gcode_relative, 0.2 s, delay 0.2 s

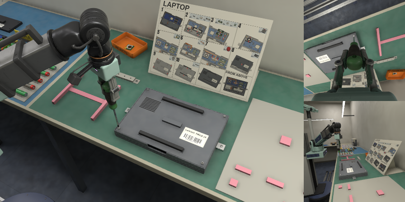R 395 -430 209, 0 0 -100, 30 95 0, 31. Base. Camera -59 -847 820, 58 35 -74, 46 -88 -6

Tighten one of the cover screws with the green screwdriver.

G91 G1 X-1.0 Y-0.6 Z-0.1 A0.0 B0.0 C26.1 S21.6
